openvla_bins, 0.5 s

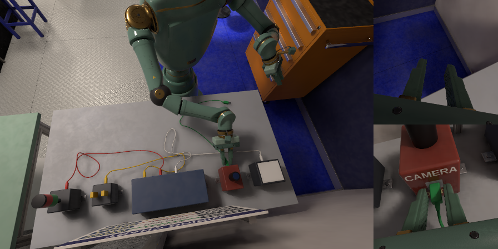R 184 171 792, 10 97 21, -99 12 -10, 23. L 462 -219 852, 61 59 53, -44 81 -39, 27. Base. Camera 840, 4 -39 -92

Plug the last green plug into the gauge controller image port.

118 91 110 128 130 132 76 103 158 135 154 62 145 69 128 128 128
